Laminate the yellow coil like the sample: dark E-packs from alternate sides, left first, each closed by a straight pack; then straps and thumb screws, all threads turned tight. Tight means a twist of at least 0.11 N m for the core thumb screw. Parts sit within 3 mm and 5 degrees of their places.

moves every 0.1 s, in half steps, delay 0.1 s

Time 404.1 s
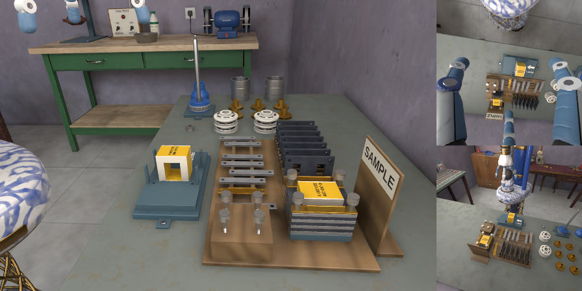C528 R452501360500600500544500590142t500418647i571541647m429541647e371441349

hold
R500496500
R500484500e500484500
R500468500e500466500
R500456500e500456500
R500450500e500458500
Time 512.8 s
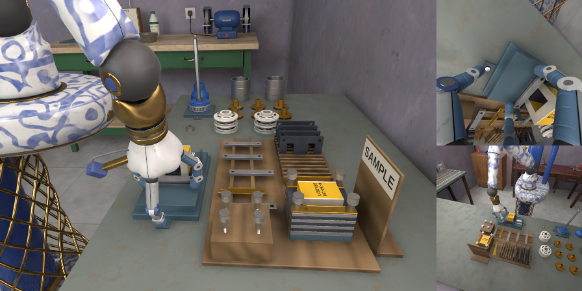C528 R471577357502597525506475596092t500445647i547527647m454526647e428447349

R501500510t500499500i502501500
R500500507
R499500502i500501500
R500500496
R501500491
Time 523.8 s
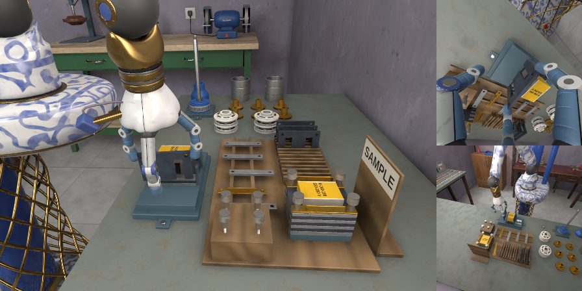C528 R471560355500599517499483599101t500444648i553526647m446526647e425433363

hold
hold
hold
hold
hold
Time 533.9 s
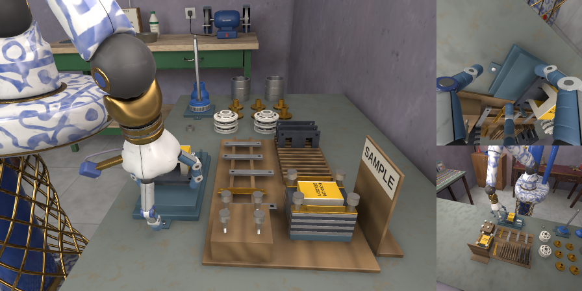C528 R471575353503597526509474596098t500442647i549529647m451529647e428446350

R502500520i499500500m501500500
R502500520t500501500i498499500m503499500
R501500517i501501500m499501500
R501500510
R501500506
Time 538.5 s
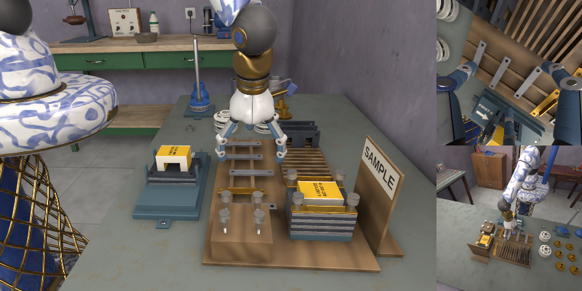C528 R514572388502596526492527404121t500431647i559534647m441534647e463454400

R500532500
R500522500t500504500i499499500m502499500
R500512500t500509500i494496500m507497500
Rt500511500i491495500m510495500
Rt500505500i499500500m500501500
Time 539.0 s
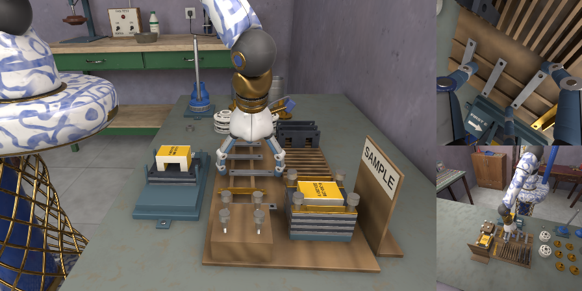C528 R514578388502596526492526404116t500435647i558533647m442533647e465458400

R501500498502500501500t500499501i497499501m503498501
Rt500501501i492496501m508496501
Rt500505501i489494501m512493501
R500498500501500498500t500506500
Rt500506499i488495500m512495500
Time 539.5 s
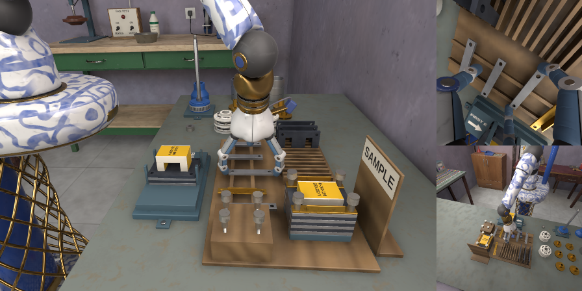C528 R514578387502596527492527404104t500443648i554529647m447528647e465458399

hold
hold
hold
hold
hold
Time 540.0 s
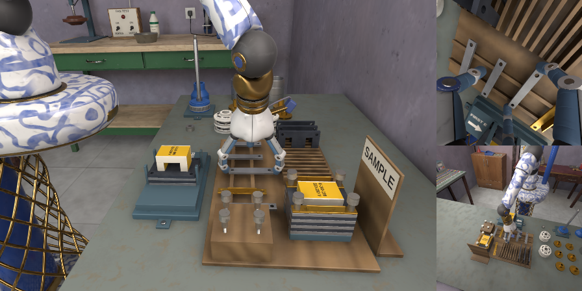C528 R514578387502596528492528404099t500447647i554527647m447526647e465458399

hold
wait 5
R500496500
R499490502
R493480503496500500500
R485468505492500502500
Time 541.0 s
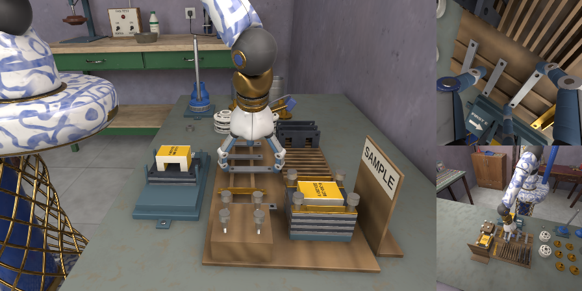C528 R514577388502596527492527404099t500447647i554527647m447526647e464457399

R472454511486502503500
R460444515480502502500
R447440521476502501500
R439446523472504504500
R430464525471504505500
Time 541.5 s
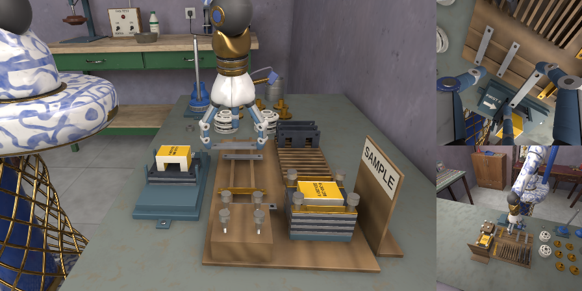C528 R502562392502600508489508401099t500447647i554527647m447526647e452440414

R422486527471502505500
R419512527471502505500
R422532527472504506500
R432544522474504505500
R446546516478502505500
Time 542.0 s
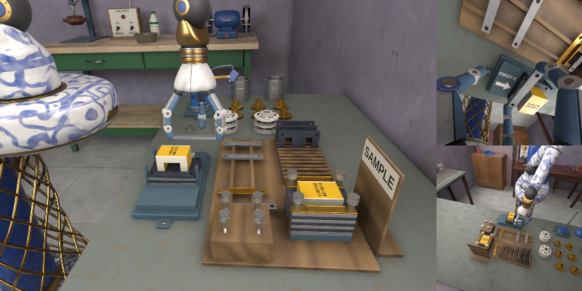C528 R483565398498599485487485402099t500447647i554527647m447526647e443436430

R463536510486500503500
R477524507490500501500
R490512505
hold
hold
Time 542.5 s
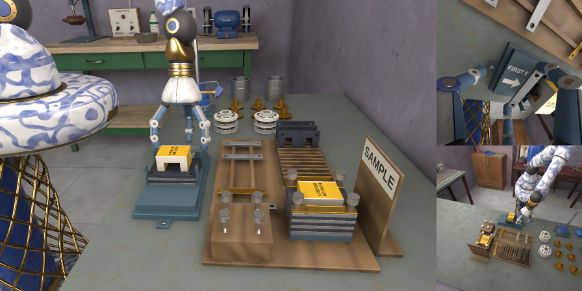C528 R476572400497597474486474404099t500447647i554527647m447526647e443442442

hold
R498498499499500502500
hold
hold
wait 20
R500504493
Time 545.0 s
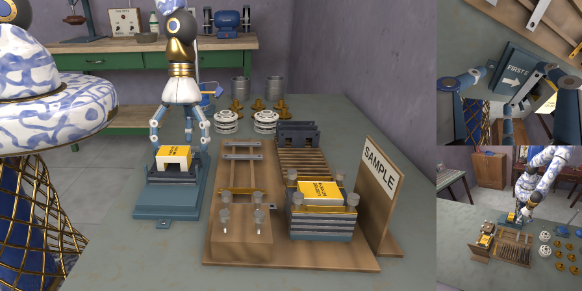C528 R475572400496597474486474404099t500447647i554527647m447526647e443443442

R500506486500502500500
R499506483
R500506486
R503504492
R505502496
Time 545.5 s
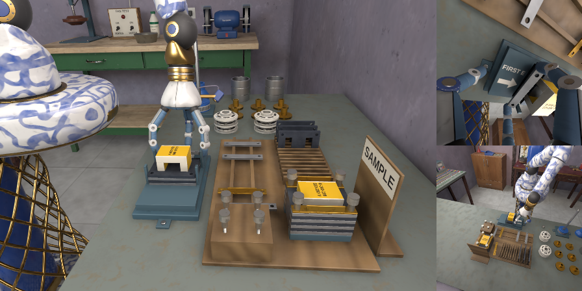C528 R475573396496597474486474405099t500447647i554527647m447526647e445443440

R502500497501498498500
R499498497501496498500
R498498496500494500500
R498500496500492500500
R498504496500494500500
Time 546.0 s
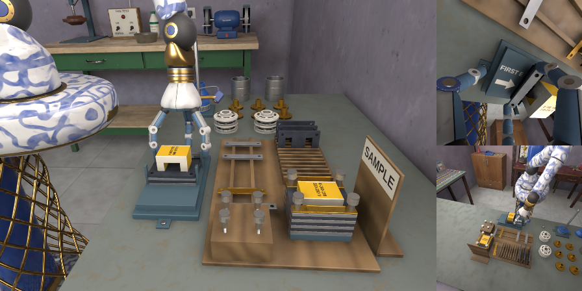C528 R476573395497597475488474404099t500447647i554526647m447526647e445443438

R498506496
hold
hold
hold
hold
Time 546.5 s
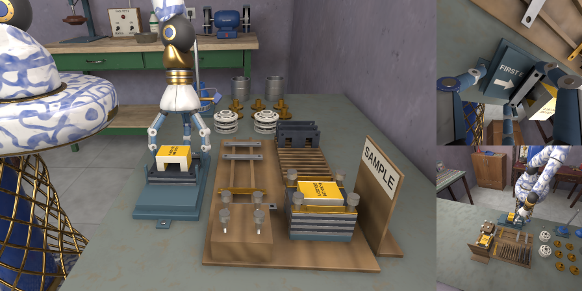C528 R475574395498597475491474404098t500447647i554525647m447526647e446443437

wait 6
Rt500499500i489498500m511498500
Rt500495500i494501500m506501500
Rt500489500i501505500m498505500
Rt500486500i505507500m494507500
Ri506508500m495507500
Ri506509499m496507499
Ri504508499m497506499
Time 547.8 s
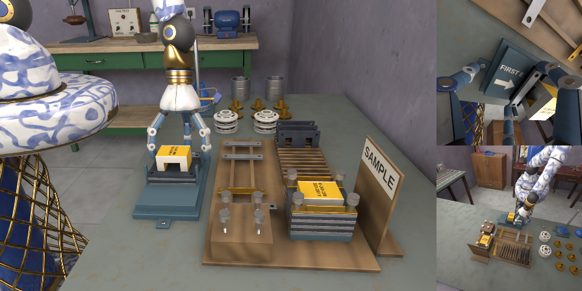C528 R475574395498597475491474404117t500433647i559529647m441531647e446443438

Ri501507499
Rm500503499
R500500500500498500500i499503500
Ri498501500m502499500
R499500502i498499500m502498500
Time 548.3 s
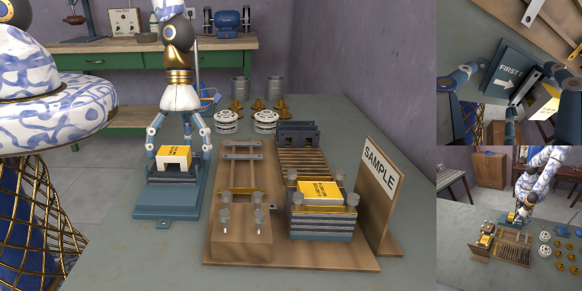C528 R475574395498597474491474404124t500432647i561537646m439536646e446443437

R500500504i498497501m503497501
Ri498496501
R500500507i497496501
R500502514m503498501
R502502520t500502499i499499500m501500500
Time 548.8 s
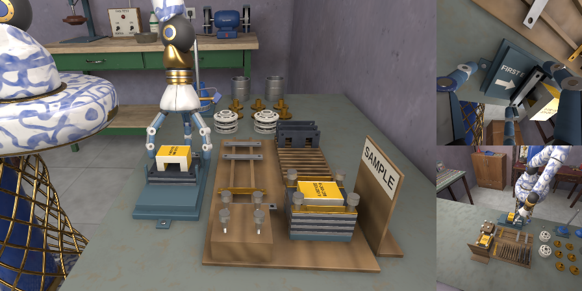C528 R475575396498597474492474404122t500432647i561535646m441534646e446443438

R502502515t500508500i501501500
R501502510t500510500i502501500m499501500
R499502502t500506500i499500500m501500500
R499500494t500498501i493496501m506496501
R500500493t500496500i497499500m503498500
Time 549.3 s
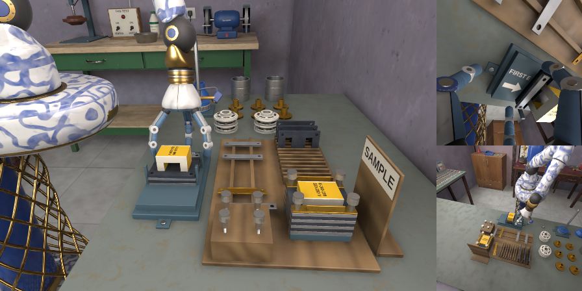C528 R475575399498597474492474404114t500441647i559534647m442534647e445444440

R500500496t500499500i494497500m506496500
Ri493496499m503498499
Rt500502500i497498500m503498500
Rt500502500i501500500m504498500
Rt500503500
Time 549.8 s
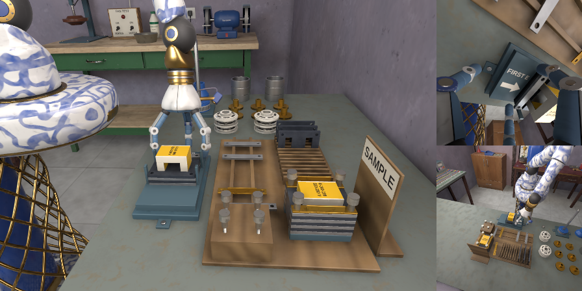C528 R476575398498597474492474404104t500439647i552530647m448530647e446444440

hold
Rt500503500
Rt500501500i496498500m504498500
Rt500505500i491495500m508495500
Rt500501500i496498500m499500500
Rm499500500
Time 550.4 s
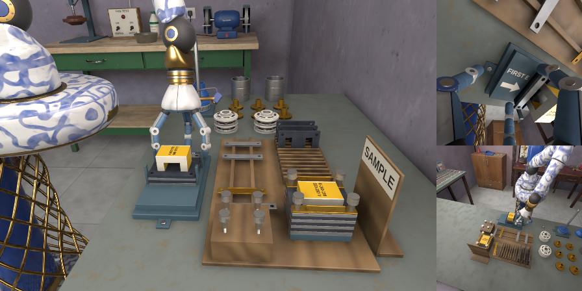C528 R476575398498597474492474404096t500443647i551529647m454527647e446444440

R499500494i501500500m496503500
R499500490
R498500487
R498498487
R499498490i499500500m499500500
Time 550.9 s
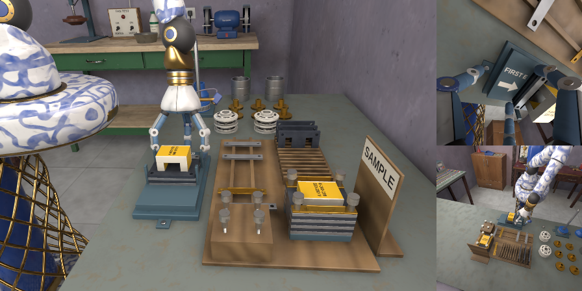C528 R475575396498597474492474404096t500444647i549527647m452528647e446444438

hold
R500500500i499502500
R500500504i500503500m500502500
R501500510
R502500513m500501500
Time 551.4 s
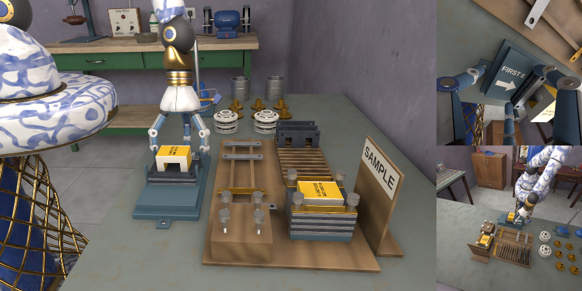C528 R475575396498597474492474404096t500444647i549528647m452528647e446444439

R501500510
Ri500499500
hold
hold
R515496502503500499500t500495500i505503500m495502500
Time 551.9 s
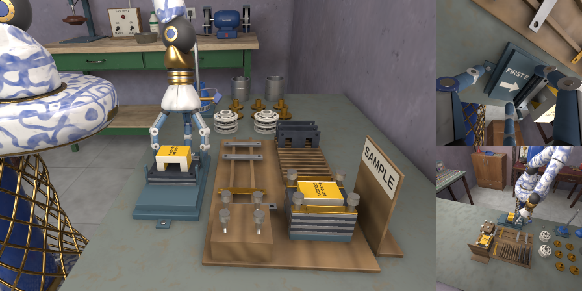C528 R475575398498597474492474404096t500444647i549528647m452528647e446444440

R535490505506500499500t500489500i509506500m490505500
R557484510510500499500t500488500i510506500m489506500
R580478515513500498500
R594474516515500498500
R598472516517500499500
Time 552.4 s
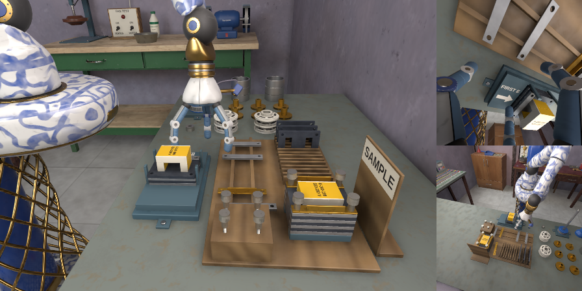C528 R493571401499599484491484402121t500431647i559534647m441534647e449445435

R600470517520500498500
R600472517518500497500
R598472516518500497500
R600472517518500497500
R601472516518500497500
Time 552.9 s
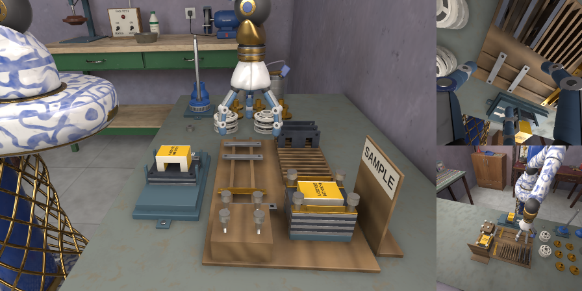C528 R518563406499600499491499400121t500431647i559534647m440534647e456449428

R601474516518500497500
R595478514517500496500
R580484512517500496500
R556492509512500496500
R535498505507500497500
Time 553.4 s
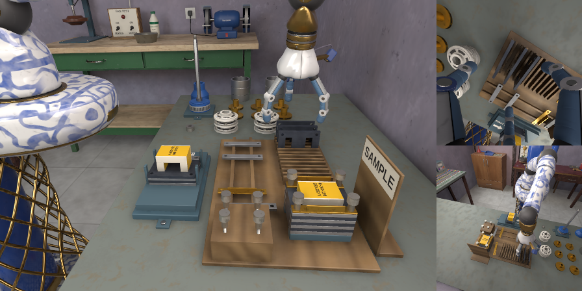C528 R543558410501599514492514401121t500431647i559534647m440534647e468466416

R515500502
hold
hold
hold
hold
R500510500507500500500
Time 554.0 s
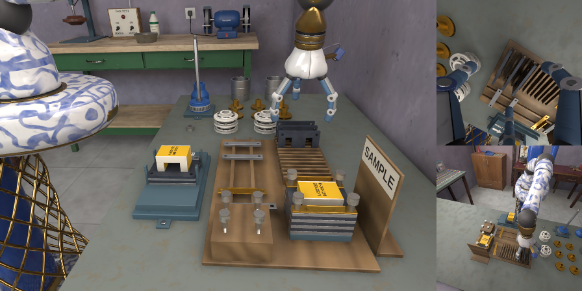C528 R545558410502599515492515401121t500431647i559534647m440534647e469468415

R500522500514500500500
R501532498517500499500
R499538497518498497500
R500530500515498498500
R498522499507500500500t500504500i498499500m502499500
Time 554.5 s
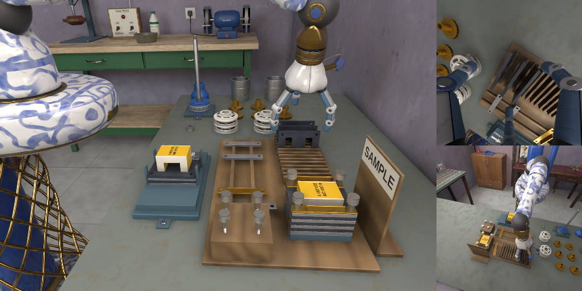C528 R545565411502596528493528404121t500431647i559534647m440534647e471472408

R499512497t500509500i494496500m506496500
Rt500511500i490494500m510494500
R499502497t500499500i499499500m501499500
R500502496498500499500t500501500i496498501m505498501
R500500496497500501500t500504500i491496501m509496501
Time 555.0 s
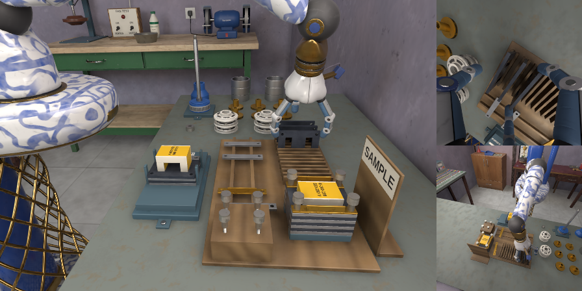C528 R545568410502596530493530405107t500440647i554530647m445531647e471473408

R499500497t500508500i489494501m511494501
Rt500508500i487494500m513494500
R499500497
hold
hold
